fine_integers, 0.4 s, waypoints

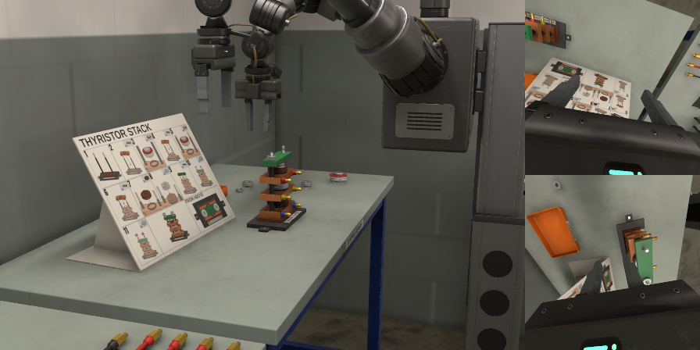R 483 -53 229, 0 0 -100, -100 2 0, 36. L 449 311 328, 0 0 -100, 0 100 0, 110. Base. Camera -77 1574 487, 31 -92 -22, -95 -32 0
48288,-5329,22885,21979,-22437,87,3581,44890,31124,32797,0,-31407,2,11000,0,0,0

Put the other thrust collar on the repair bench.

41763,4293,21628,21990,-22421,5,3581,44898,31115,32797,0,-31408,7,11000,13,1,0
